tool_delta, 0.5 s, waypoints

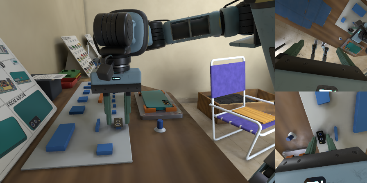R -50 204 436, 0 100 0, -99 0 -10, 32. L 93 -58 236, 0 100 0, -35 0 94, 110. Base. Camera 226, 0 30 96, 100 1 0

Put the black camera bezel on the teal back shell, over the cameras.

R500500500499500501485 L500500500500500500500 B500500500
